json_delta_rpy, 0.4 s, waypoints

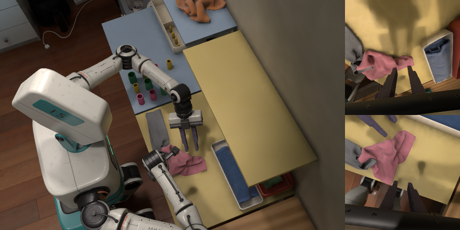R 297 -114 80, 10 2 -99, 20 -98 0, 30. L 437 -20 85, -6 -50 -86, 94 -33 12, 31. Base. Camera 267 -600 1515, 9 46 -88, 93 -35 -9

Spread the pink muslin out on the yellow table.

{"right": {"position": {"x": 0.2, "y": -2.8, "z": -1.6}, "rotation": {"roll": 0.1, "pitch": -0.1, "yaw": -2.3}}, "left": {"position": {"x": 4.4, "y": -10.2, "z": -2.5}, "rotation": {"roll": -0.3, "pitch": -0.7, "yaw": -0.5}}, "base": {"forward": 0.2, "left": 0.0, "turn_left": 0.0}}
